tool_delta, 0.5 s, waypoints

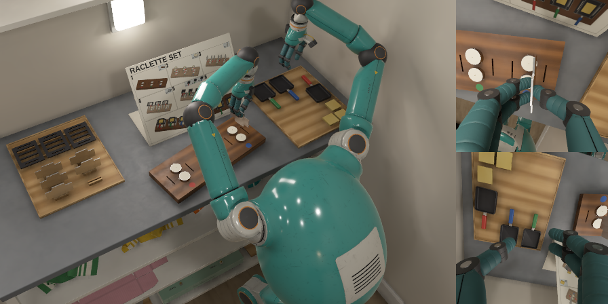R 278 1177 1435, -1 100 0, -67 0 -74, 46, tips 0 -32 145, 12 31 146, -12 31 147. L 96 1292 1285, -5 100 -6, 69 8 72, 0, tips 0 8 144, 12 -6 146, -12 -6 146. Base. Camera 1431, 3 76 65, 100 -4 0

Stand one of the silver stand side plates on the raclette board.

R500500500500500500501t500500500i500500500m500500500 L489531523500502506500t500475484i500521489m500520489
